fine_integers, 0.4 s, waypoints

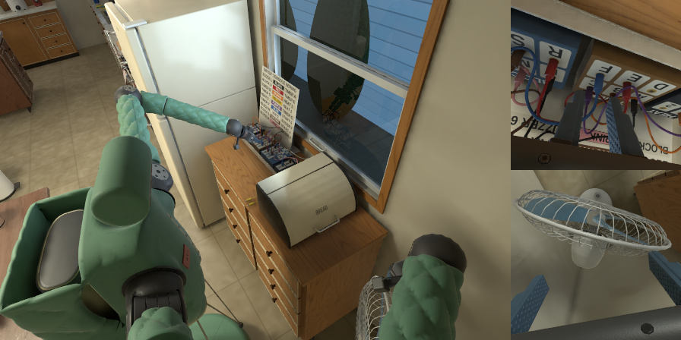R 620 -394 429, 0 0 -100, 0 100 0, 110. L 590 731 110, 61 25 -75, -37 93 1, 24. Base. Camera 280 -584 1142, 15 72 -68, 95 -29 -9
62048,-39449,42902,10,-31402,-13,11000,58968,73090,10989,-4482,23867,1780,2443,0,0,0

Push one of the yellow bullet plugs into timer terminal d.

62152,-39373,42868,11,-31396,-7,11000,56796,68709,15691,-4370,26583,1369,2443,1,4,0
